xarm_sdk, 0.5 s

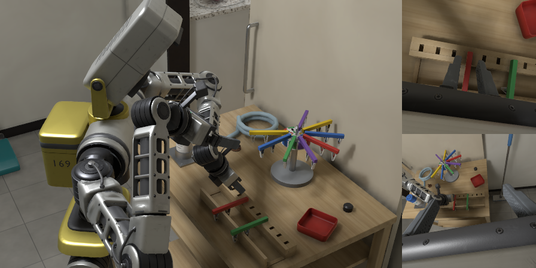R 320 -152 546, 58 60 -55, 70 -72 -5, 110. L 378 199 109, 48 31 -82, 54 -84 -1, 27. Base. Camera 368 -1201 1236, -6 83 -55, 100 8 1
right.set_servo_cartesian([319.7, -152.1, 546.3, -174.8, -56.7, 39.8])
right.set_gripper_position(850)
left.set_servo_cartesian([377.9, 199.4, 108.7, -179.6, -35.0, 32.4])
left.set_gripper_position(207)
base.move(0.0, 0.0, 0.0)

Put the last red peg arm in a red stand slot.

right.set_servo_cartesian([319.6, -151.9, 546.3, -174.8, -56.7, 39.8])
left.set_servo_cartesian([371.4, 187.6, 95.4, -180.2, -34.9, 34.7])
base.move(-0.2, -0.1, 0.0)
